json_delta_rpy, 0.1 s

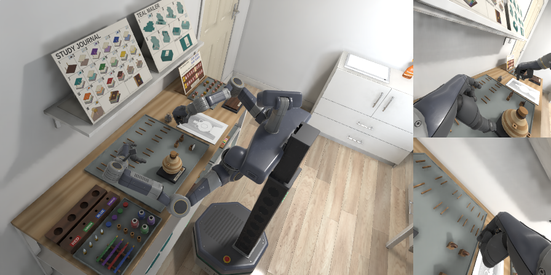R 508 68 196, 4 -15 -99, 99 16 2, 0, tips 21 44 81, 17 48 125, 6 43 75, -10 40 67, -22 39 60. L 476 404 247, -18 -75 -63, -93 33 -14, 59, tips 15 3 124, 15 -97 126, 6 -44 74, -10 -41 66, -21 -40 59. Base. Camera -192 1054 1321, 33 -63 -70, -80 -58 15

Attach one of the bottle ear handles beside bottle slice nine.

{"right": {"position": {"x": -0.2, "y": 1.5, "z": 0.0}}, "left": {"position": {"x": -0.2, "y": 1.6, "z": -0.5}}, "base": {"forward": 0.0, "left": 1.2, "turn_left": 0.1}}
